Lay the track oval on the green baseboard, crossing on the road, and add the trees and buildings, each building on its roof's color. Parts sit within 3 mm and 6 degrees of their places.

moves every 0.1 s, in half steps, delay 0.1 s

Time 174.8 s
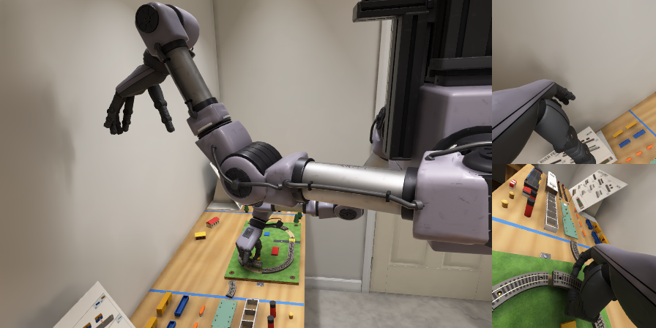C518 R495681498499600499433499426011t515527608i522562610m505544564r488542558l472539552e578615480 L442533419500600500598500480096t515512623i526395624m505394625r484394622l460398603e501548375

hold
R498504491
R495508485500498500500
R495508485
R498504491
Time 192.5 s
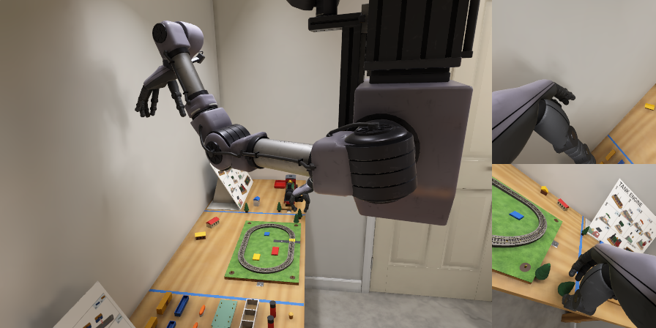C518 R557677597500600500408500540034t515522624i523571625m505571625r489540566l473538560e621590530 L439533477500600500592500461096t515512623i526395624m505394625r484394622l460398603e488548423

R498528500
R500514500
hold
hold
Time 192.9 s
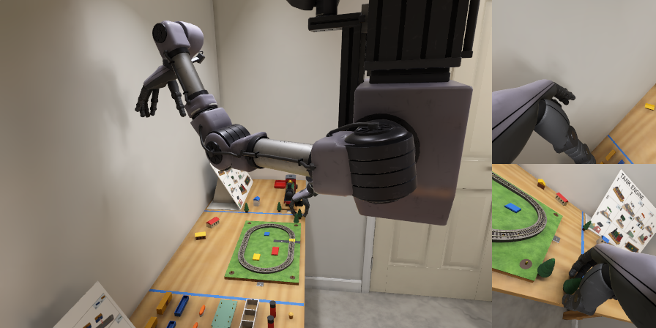C518 R557682597500600500410500543034t515522624i523571625m505571625r489540566l473538560e617596527 L439533477500600500592500461096t515512623i526395624m505394625r484394622l460398603e488548423

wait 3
Rt500504500i500497500m500497500
R500502500t500507500i499493500m500494500
Rt500510500i499490500m500491500
Rt500507500i500495500m500495500
Ri500495500m500495500
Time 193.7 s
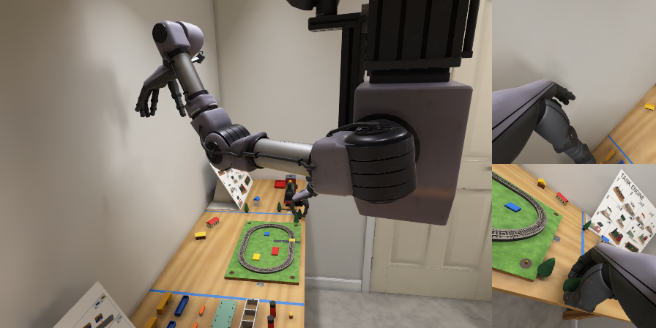C518 R557682597500600500410500543021t515529624i522565625m505565625r489540566l473538560e617596527 L439533477500600500592500461096t515512623i526395624m505394625r484394622l460398603e488548423

Rt500500499i500498500m500499500l500500499
Rt501505498i500496499m500498499r500500498l500500498
Rt501507498r500500497l500500497
Ri500496499m500497499r500500497
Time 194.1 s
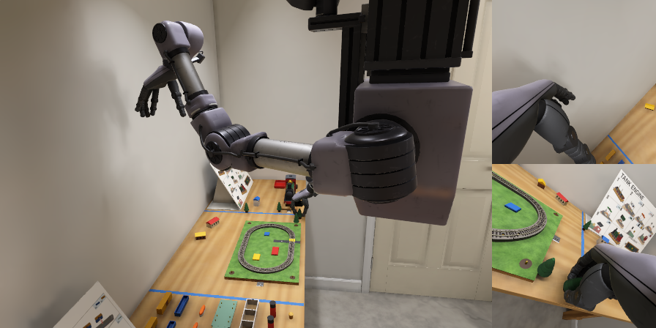C518 R557682597500600500410500543017t515530624i522562626m505562625r489540566l473538559e617596527 L439533477500600500592500461096t515512623i526395624m505394625r484394622l460398603e488548423

R500498500r500500497l500500498
R500486500i500495499r500500497l500500498
R500470500r500500497l500500498
R499450498r500500497l500500498
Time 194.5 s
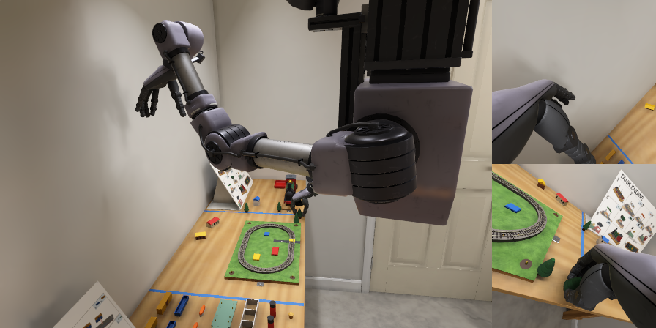C518 R557681597500600500410500543016t515531624i522562626m505562625r489540561l473538556e618595527 L439533477500600500592500461096t515512623i526395624m505394625r484394622l460398603e488548423

R496436489500502500500
R492426465r500501498l500501498
R483436439500500500500
R472468416
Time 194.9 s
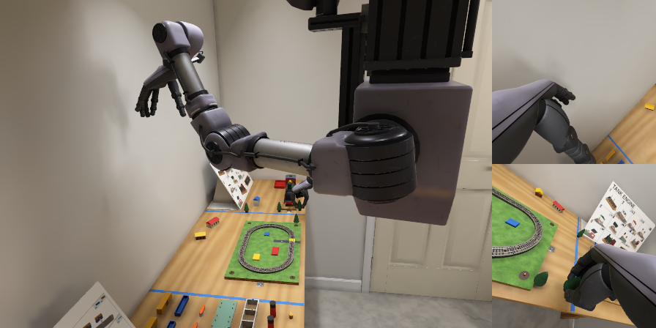C518 R556668594500600501410500544016t515531624i522562626m505562625r489540558l473538554e628582532 L439533477500600500592500461096t515512623i526395624m505394625r484394622l460398603e488548423

R468506408
R476540429498500501500r500501500l500501499
R484558463
R489554485
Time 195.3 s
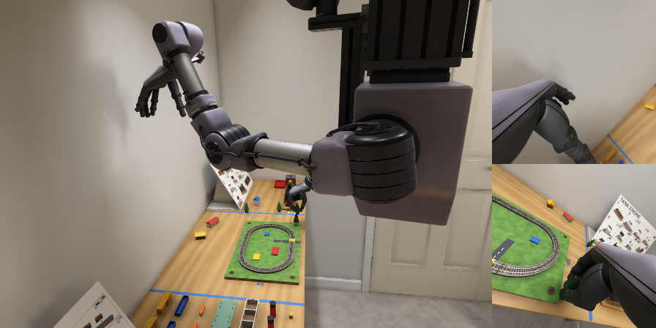C518 R551667577501600501410500543016t515531624i522562626m505562625r488541558l473539553e634582528 L439533477500600500592500461096t515512623i526395624m505394625r484394622l460398603e488548422

R495536495
R500518502
hold
R500500500
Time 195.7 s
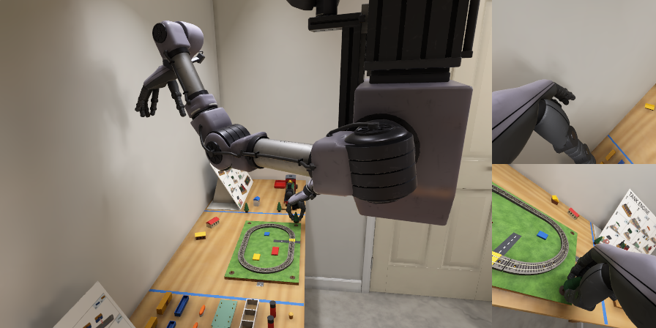C518 R549676575500600500410500543016t515531624i522562626m505562625r488542558l472540552e631594521 L439533477500600500592500461096t515512623i526395624m505394625r484394622l460398603e488548423

hold
R500500500500500502500
R501504502496500507500
R503508503493500513500
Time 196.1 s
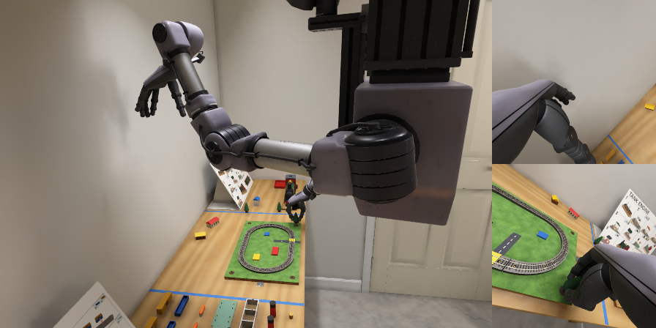C518 R549676575500600500410500543016t515531624i522562626m505562625r488542558l472540552e631594521 L439533477500600500592500461096t515512623i526395624m505394625r484394622l460398603e488548423

R502508500494500509500
R500508500497500503500
R498510500
R500512500
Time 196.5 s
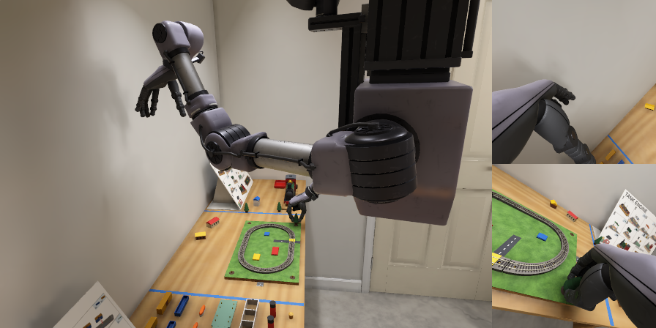C518 R549677575494600496410496543016t515531624i522562626m505562625r488542558l472540552e631593522 L439533477500600500592500461096t515512623i526395624m505394625r484394622l460398603e488548423

R500508500
hold
R500500500
hold
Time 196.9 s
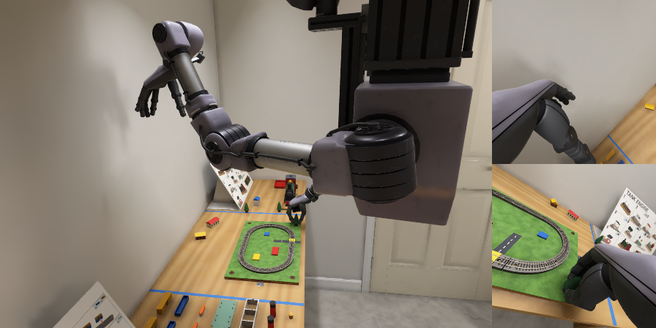C518 R549679575494600496410496543016t515531624i522562626m505562625r488542558l472540552e630595521 L439533477500600500592500461096t515512623i526395624m505394625r484394622l460398603e488548423

hold
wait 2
R500500498
hold
hold
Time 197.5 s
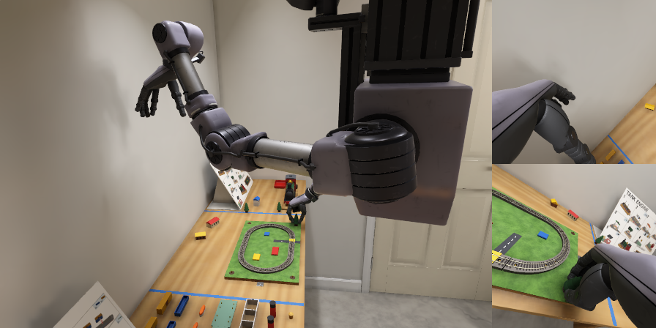C518 R549679575494600496410496543016t515531624i522562626m505562625r488542558l472540552e630595521 L439533477500600500592500461096t515512623i526395624m505394625r484394622l460398603e488548423

hold
Rt500503499i500498499m500499499
R500498500t500501500i500499500m500499500
Rt500499500i500501500m500501500
Rm500501500
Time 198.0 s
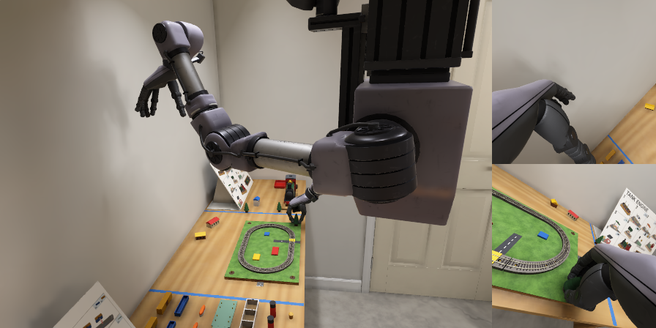C518 R549679575494600496410496543017t514530624i522562626m505562625r488542558l472540552e630595521 L439533477500600500592500461096t515512623i526395624m505394625r484394622l460398603e488548423

Rt500499500i500501500m500502500
Rt500499500i500502500
Rt500495500i500505500m500505500
Rt500492500i501509500m500507500r500499504l500499503
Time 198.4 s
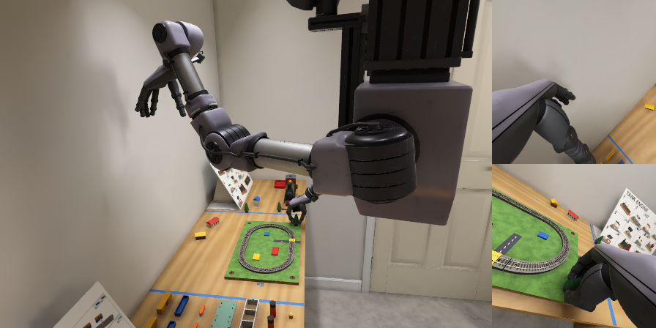C518 R549679575494600496410496543021t514529624i522564626m505564625r488542558l472540552e630595521 L439533477500600500592500461096t515512623i526395624m505394625r484394622l460398603e488548423

Rt501494500i501507499r500499505l500498505
R500494500r500499506l500498505
R502468500r500499504l500499504
R503446505i500500501r500499503
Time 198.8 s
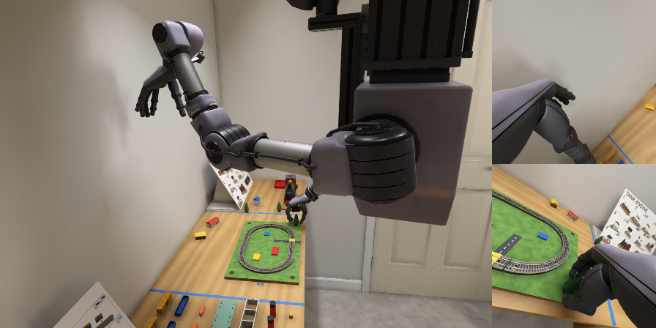C518 R549678575494600496410496543034t515522624i523572625m505571625r489541564l473537557e631594521 L439533477500600500592500461096t515512623i526395624m505394625r484394622l460398603e488548423

R503456523503500495500i500499500
R505480540504500491500i500499500l500500501
R503494540504500493500
R505500530503500495500
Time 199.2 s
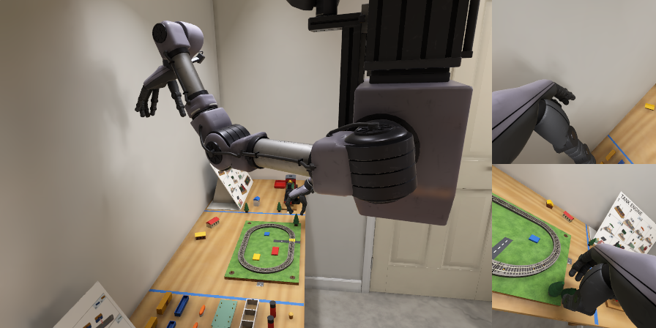C518 R550670581498600499410499543034t515522624i523571625m505571625r489540566l473537559e632586527 L439533477500600500592500461096t515512623i526395624m505394625r484394622l460398603e488548423

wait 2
R500500500
hold
R500502500
R500518502502500499500
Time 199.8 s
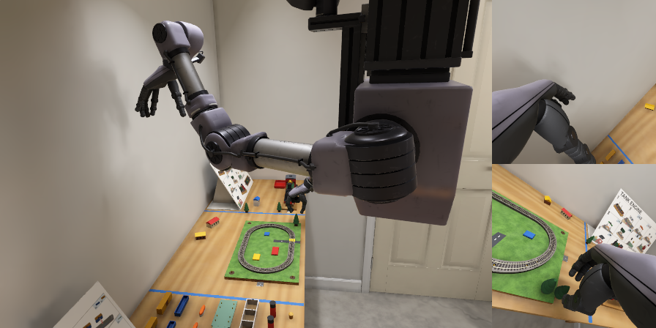C518 R551670583499600500410500543034t515522624i523571625m505571625r489540566l473537559e630587527 L439533477500600500592500461096t515512623i526395624m505394625r484394622l460398603e488548423

R500536502
R500544502
R501544502
R500534500
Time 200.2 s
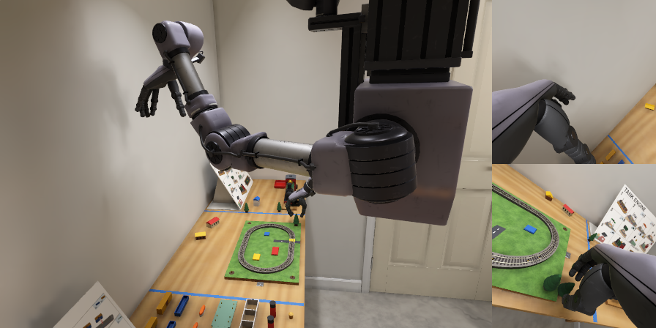C518 R551677584500600500410500543034t515522624i523571625m505571625r489540566l473537559e627594524 L439533477500600500592500461096t515512623i526395624m505394625r484394622l460398603e488548423

R499522498
R500510500
hold
hold
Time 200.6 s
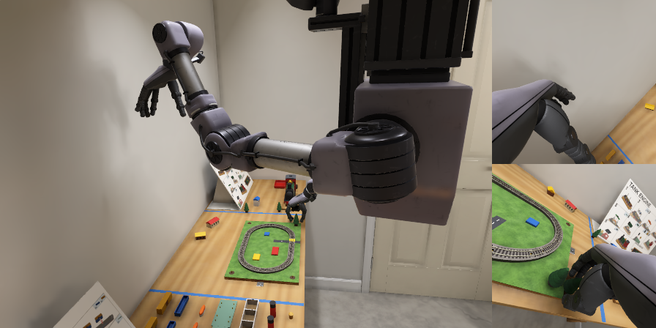C518 R551682584500600500410500543034t515522624i523571625m505571625r489540566l473537559e624598521 L439533477500600500592500461096t515512623i526395624m505394625r484394622l460398603e488548423

R500500500
Rt500501500i500499500m500498500
R500502500t500505500i500495500m500495500
Rt500508500i499492500m500492500
Rt500510500i499490500m500495500
Rt500506500i500495500m500495500
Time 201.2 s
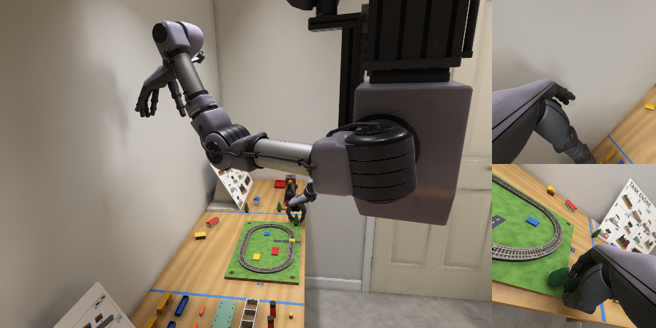C518 R551682584500600501410500543025t515526624i522567625m505566625r489540566l473537559e624598521 L439533477500600500592500461096t515512623i526395624m505394625r484394622l460398603e488548423

Ri500496500m500495500
Rt500501499i500498499m500498499
Rt500503499i500497499r500501498l500500498
Rt501504499i500499499r500500497
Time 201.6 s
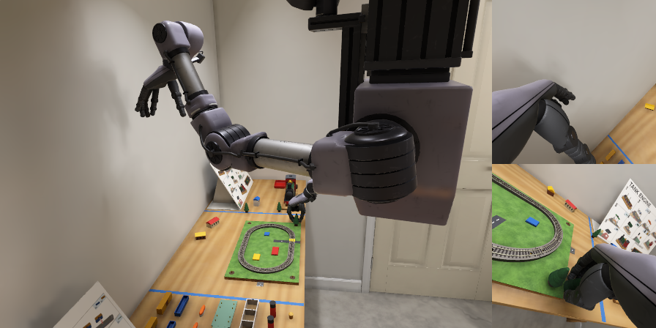C518 R551682584500600501410500543017t515530624i522562626m505562626r489540566l473537559e624598521 L439533477500600500592500461096t515512623i526395624m505394625r484394622l460398603e488548423

Rt501506499i500497500m500498500r500500497l500500497
R500498500r500500497
R500486500
R500472502500498500500t500504499i500496499m500497499r500501498l500501498
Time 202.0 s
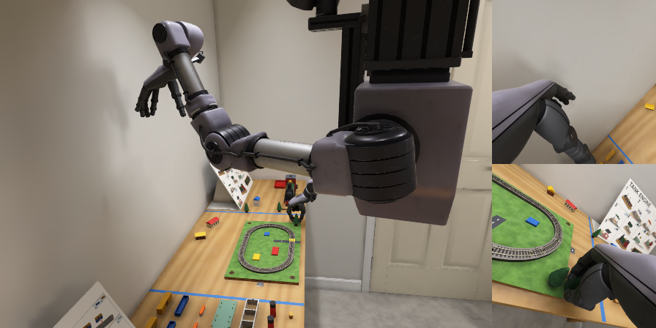C518 R551682584500600501410500543016t515531624i522562626m505562626r489540562l473537556e624598521 L439533477500600500592500461096t515512623i526395624m505394625r484394622l460398603e488548423

R501448506500494500500
R502430509500488500500
R502424509500470500500
R500430502498452500500t501506499r500500499l500501499
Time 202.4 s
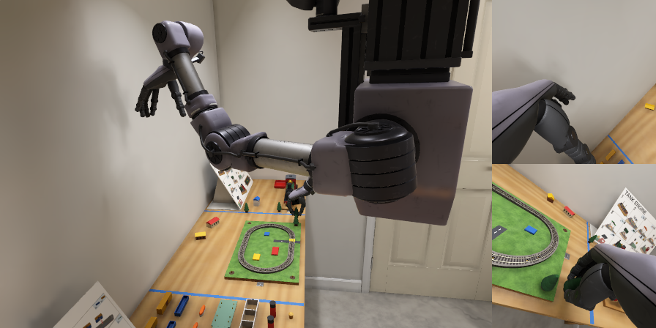C518 R551672585500600501408500539016t515531624i522561626m505562626r488541560l473538554e629588527 L439533477500600500592500461096t515512623i526395624m505394625r484394622l460398603e488548423

R493448476498442500500t501507498i500495498m500496498
R488472444498440500500t501508498r500501498l500501499
R485494414498444500500l500500499
R482500399498450500500i500496499l500500499
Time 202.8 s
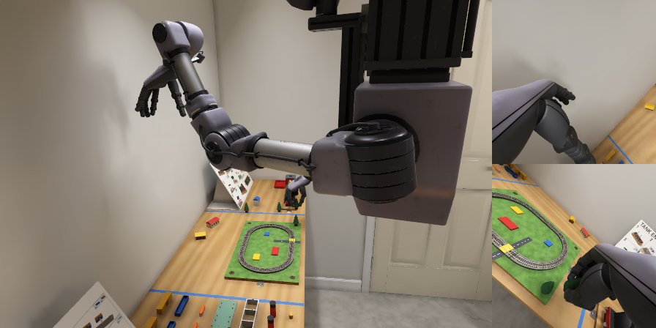C518 R550661580500600501400500501016t515531624i522561625m505562625r488541559l472539553e628571537 L439533477500600500592500461096t515512623i526395624m505394625r484394622l460398603e488548423

R482506391498456500500r500500499
R483510389498462500500
R480512384498466500500t501506499
R479512386498470501500i500497499m500497499r500500501
